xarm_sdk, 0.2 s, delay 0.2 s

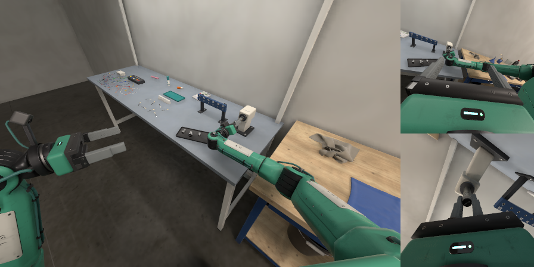R 807 -293 126, 66 -75 0, 58 52 -63, 21. L 443 174 384, 44 -89 -7, -86 -45 26, 110. Camera 140 -8 646, 75 -8 -66, -11 -99 0
right.set_servo_cartesian([807.2, -293.4, 126.3, -90.4, 51.2, -138.8])
right.set_gripper_position(160)
left.set_servo_cartesian([443.2, 174.2, 384.1, 105.4, -74.5, 11.5])
left.set_gripper_position(850)

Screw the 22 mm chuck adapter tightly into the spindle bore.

right.set_servo_cartesian([806.2, -293.8, 126.4, -90.8, 56.4, -139.1])
right.set_gripper_position(238)
left.set_servo_cartesian([443.3, 174.2, 384.1, 105.4, -74.5, 11.5])
